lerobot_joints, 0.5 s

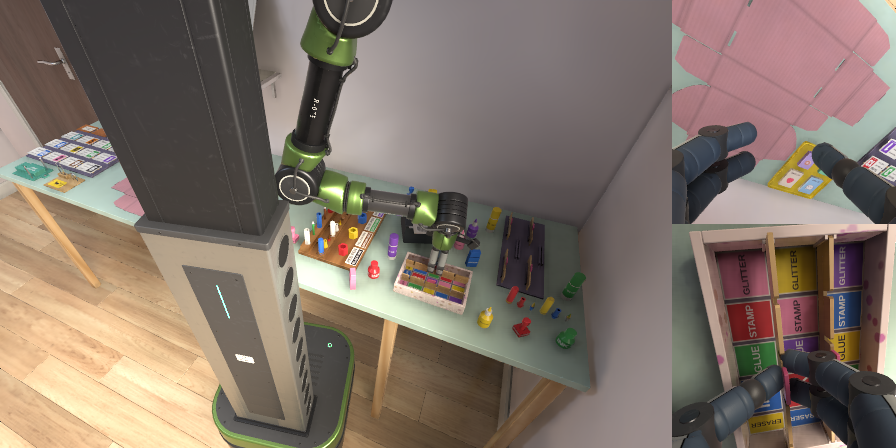R joints 89 -24 111 32 -79 100, 126 -452 52, -12 2 -99, -97 22 13, 0, tips 0 -7 144, 12 6 146, -12 6 146. L joints 18 -8 132 -50 -101 -108, 378 429 280, 17 22 -96, -28 94 17, 39, tips 0 29 145, 12 -27 146, -12 -27 146. Torso joints 737. Base. Camera -550 -319 792, 72 16 -67, 20 -98 -1
{"right_j1.pos": 88.8, "right_j2.pos": -24.1, "right_j3.pos": 110.5, "right_j4.pos": 32.2, "right_j5.pos": -79.2, "right_j6.pos": 99.9, "right_grip.pos": 0, "right_thumb_x.pos": 0.0, "right_thumb_y.pos": -6.9, "right_thumb_z.pos": 143.9, "right_index_x.pos": 11.5, "right_index_y.pos": 6.4, "right_index_z.pos": 145.6, "right_middle_x.pos": -11.5, "right_middle_y.pos": 6.3, "right_middle_z.pos": 145.7, "left_j1.pos": 18.0, "left_j2.pos": -7.6, "left_j3.pos": 131.5, "left_j4.pos": -50.4, "left_j5.pos": -100.8, "left_j6.pos": -108.3, "left_grip.pos": 31, "left_thumb_x.pos": 0.0, "left_thumb_y.pos": 28.7, "left_thumb_z.pos": 145.2, "left_index_x.pos": 11.5, "left_index_y.pos": -27.4, "left_index_z.pos": 146.1, "left_middle_x.pos": -11.5, "left_middle_y.pos": -27.4, "left_middle_z.pos": 146.1, "t1.pos": 737.1, "forward.pos": 0.0, "left.pos": 0.0, "turn_left.pos": 0.0}

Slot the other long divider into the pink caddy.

{"right_j1.pos": 87.3, "right_j2.pos": -23.5, "right_j3.pos": 108.7, "right_j4.pos": 30.7, "right_j5.pos": -77.8, "right_j6.pos": 100.9, "right_grip.pos": 0, "right_thumb_x.pos": 0.0, "right_thumb_y.pos": 19.2, "right_thumb_z.pos": 127.9, "right_index_x.pos": 11.5, "right_index_y.pos": -19.2, "right_index_z.pos": 129.9, "right_middle_x.pos": -11.5, "right_middle_y.pos": -20.5, "right_middle_z.pos": 129.7, "left_j1.pos": 18.0, "left_j2.pos": -7.6, "left_j3.pos": 131.5, "left_j4.pos": -50.4, "left_j5.pos": -100.8, "left_j6.pos": -108.3, "left_grip.pos": 31, "left_thumb_x.pos": 0.0, "left_thumb_y.pos": 29.0, "left_thumb_z.pos": 145.3, "left_index_x.pos": 11.5, "left_index_y.pos": -27.8, "left_index_z.pos": 146.2, "left_middle_x.pos": -11.5, "left_middle_y.pos": -27.8, "left_middle_z.pos": 146.2, "t1.pos": 737.1, "forward.pos": 0.0, "left.pos": 0.0, "turn_left.pos": 0.0}
